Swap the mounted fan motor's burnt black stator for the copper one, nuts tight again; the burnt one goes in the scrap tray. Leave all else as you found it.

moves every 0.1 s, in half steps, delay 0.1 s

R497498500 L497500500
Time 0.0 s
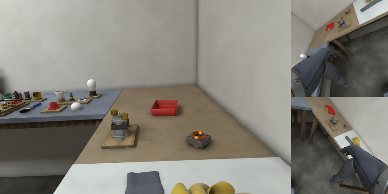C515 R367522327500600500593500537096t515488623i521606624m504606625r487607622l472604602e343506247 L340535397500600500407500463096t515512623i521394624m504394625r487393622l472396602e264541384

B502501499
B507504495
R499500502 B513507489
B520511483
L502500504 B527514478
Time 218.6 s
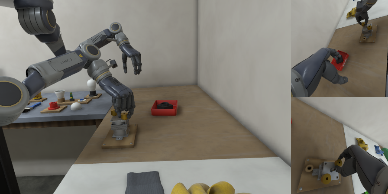C515 R477555406500600501589500455010t514530624i516565625m507545563r490542556l478542551e418523349 L478528490500600500430500572074t515498624i524408626m506409626r490460566l479461559e396511499

R499500494497418500500t501499500i500502500
R497500495499396502500e482522419
R497500498499390502500i500499500
R498500499500392500500
R498500499500394500500t499502499i500498500e507488444
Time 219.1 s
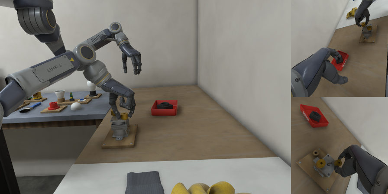C515 R477555406500600499591501542012t515528624i516566624m507545562r490542556l478542551e414527331 L478528489500600500430500572074t515498624i524408626m506409626r490460566l479461559e396511499

R498498499502396501500
R498498496502398501500
R498500496502398501500i500498499
R500500497502396501500
R498498499502394501500t501504499i501495499m500498511r500499509l501497508
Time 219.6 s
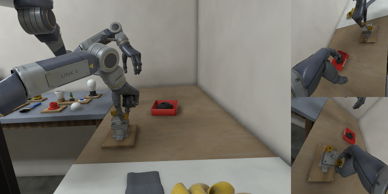C515 R477555406500600499516501599011t514529623i515567624m507545562r490542556l478542551e423517326 L478528489500600500430500572074t515498624i524408626m506409626r490460566l479461559e396511499

R498496499502392501500t502511497i502488497m500498508r500499507l501498506
R497494500503412500500t503518495i503481495m500500504r499500503l501499503
R496494499503456500500t501517495m500500497r500500497l500501498
R496496499500492500500t501515496i502485496r500500497
R495496496500504500500t500509498i501492498m500500497r500501497l500501498
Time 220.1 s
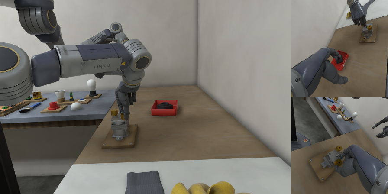C515 R478555406500600500457500590008t515531623i516564625m507543568r490541560l479540555e433506336 L479528490500600500430500572074t515498624i524408626m506409626r490460566l479461559e396511499

R495496496501508498500t500507498i500494498m500500497r500501497l500501498
R497498498500510500500t501508498i501492498m500500497l500501498
R498498499498528499500t502511497i501489497m500501498r500501498l500501498
R498500499498568499500t502506498i501493498m500501498l500501498
R497498498500596500500r499501499e452554441
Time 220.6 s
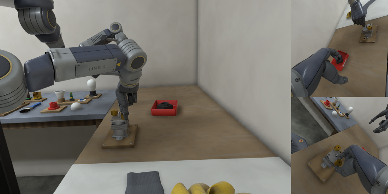C515 R477555406500600499485501599009t514531624i516565625m507544564r490542557l478542552e428512330 L478528490500600500430500572074t515498624i524408626m506409626r490460566l479461559e396511499

R497498498501602498500m500501499
R497498500501602498500t502509498i501490497
R497498500500600500500t502511497i502487496r500501499
R497498500500600500500t502514496i502486496
R498498499500602500500t502516495i502484495
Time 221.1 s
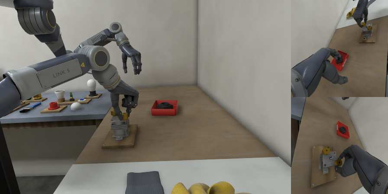C515 R477555406500600500572501569009t514531623i516564625m507545563r490543556l478542551e416524325 L478528489500600500430500572074t515498624i524408626m506409626r490460566l479461559e396511499

R498498499500606500500t503518494i502483494
R498498499498608499500
R498498499498608499500t504519494i503482494
R500496497498608499500e528472584
R500496497498598499500
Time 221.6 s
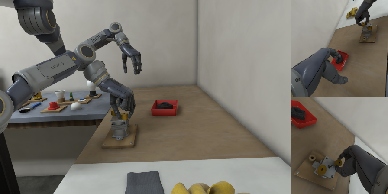C515 R477555406500600501597501476008t514531624i517564625m507545563r490543556l478542551e417524343 L478528490500600500430500572074t515498624i524408626m506409626r490460566l479461559e396511499

R498496499498558499500
R498496499497520500500
hold
Rt505517495i500486495
Rt504513497i500489497
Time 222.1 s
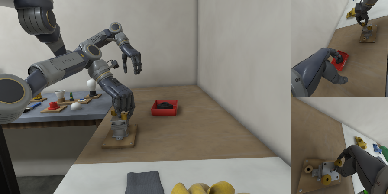C515 R477555406500600500588500452009t514530624i517563625m507545563r490543556l478542551e419521350 L478528489500600500430500572074t515498624i524408626m506409626r490460566l479461559e396511499

R498496499500496500500t500504499i500497499
R498496499500484500500t499499500i501501500
R500498497500446500500t499498500i501502500
R497500498500410500500t499498499i501502500
R495500496500394500500i501502500e482520417
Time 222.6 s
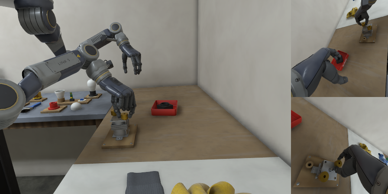C515 R477555406500600500599500488013t514527624i517566625m507545563r490543556l478542551e416525341 L478528490500600500430500572074t515498624i524408626m506409626r490460566l479461559e396511499

R497500498502390501500i501500500
R496502499502392501500t501498500i500499500m500499502r500499501l500499501
R496500502500396500500t502502501i498500500m499498512r500497510l501497509
R497498500500398500500i497503500r500497510
R497498498502402501500
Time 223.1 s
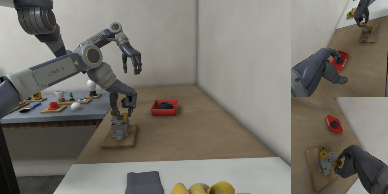C515 R477555406500600498563501577012t514528624i516567625m506543572r490540563l479539557e417523325 L478528489500600500430500572074t515498624i524408626m506409626r490460566l479461559e396511499

R498498499504436501500t500504500
Rt500504500i500501500
R494500501502498501500t501500500
R496500499500506500500t501506498i501494499m500501499r500500499l500500499
R496500499500508500500t502514496i502486497m500500497r500500497l500500497e502498497
